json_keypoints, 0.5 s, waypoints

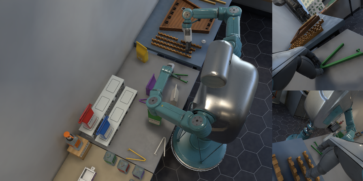R 343 -380 152, -1 0 -100, -41 91 0, 81, tips 15 -1 125, 20 96 127, 4 94 125. L 380 -193 21, -3 -1 -100, -23 97 0, 6, tips 14 -35 124, 21 -60 126, 4 -52 124. Base. Camera 88 721 1641, 25 -38 -89, -89 -45 -6
{"right": {"points": [343.3, -380.3, 272.2, 363.2, -426.1, 152.0, 322.1, -334.0, 152.4], "thumb": [14.8, -0.6, 124.7], "index": [20.5, 95.9, 127.0], "middle": [4.5, 94.4, 125.2]}, "left": {"points": [383.3, -192.0, 141.2, 376.5, -180.6, 21.2, 382.5, -206.1, 21.3], "thumb": [14.4, -35.0, 123.5], "index": [21.2, -60.1, 125.6], "middle": [4.1, -52.2, 124.1]}, "base": [0.0, 0.0, 0.000]}

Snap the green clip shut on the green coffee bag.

{"right": {"points": [338.3, -332.5, 318.5, 356.3, -377.2, 198.3, 319.1, -287.6, 198.6], "thumb": [15.2, 6.0, 125.2], "index": [21.0, 98.2, 126.2], "middle": [4.4, 92.3, 125.2]}, "left": {"points": [400.2, -185.1, 213.2, 394.1, -176.8, 93.2, 398.7, -196.3, 93.3], "thumb": [16.8, -48.0, 119.4], "index": [20.2, -47.2, 120.7], "middle": [4.1, -49.5, 122.8]}, "base": [0.0, 0.1, 0.000]}
